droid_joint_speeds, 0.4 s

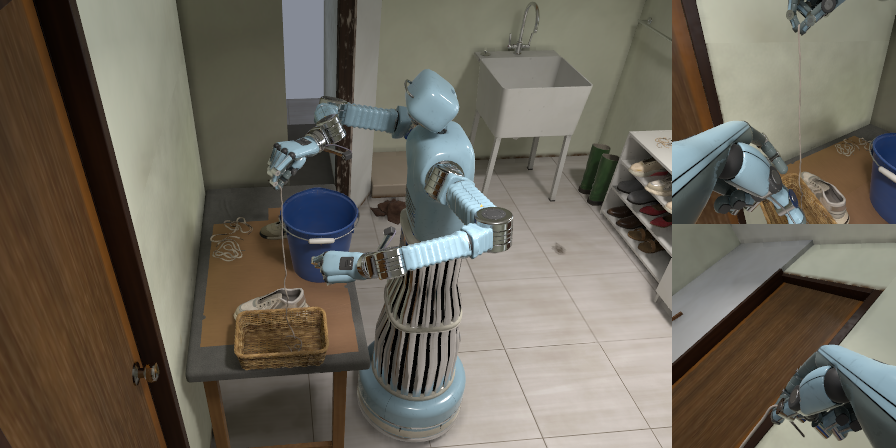R joints 104 22 -58 87 37 -51 57, 539 294 645, 44 35 -83, 55 63 56, 0, tips 18 84 125, 19 94 127, 6 70 79, -10 65 58, -22 62 51. L joints 114 121 -118 91 -28 64 153, 393 418 450, -24 -54 -81, -95 31 7, 30, tips 17 -51 128, 16 -127 127, 7 -69 82, -9 -63 71, -21 -61 63. Torso joints 493. Camera 526 1556 1477, -9 -79 -61, -99 10 1

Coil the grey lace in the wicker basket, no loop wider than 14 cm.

[-0.01, -0.17, -0.06, 0.12, -0.11, -0.24, 0.13, 1.00, 0.000, 0.000, 0.000, 0.000, 0.000, 0.000, 0.000, 0.000, 0.000, 0.000, 0.000, 0.000, 0.000, 0.000, 0.000, 0.00, 0.00, 0.00, 0.00, 0.00, 0.00, 0.00, 0.72, 0.000, 0.000, 0.000, 0.000, 0.000, 0.000, 0.000, 0.000, 0.000, 0.000, 0.000, 0.000, 0.000, 0.000, 0.000, 0.000]
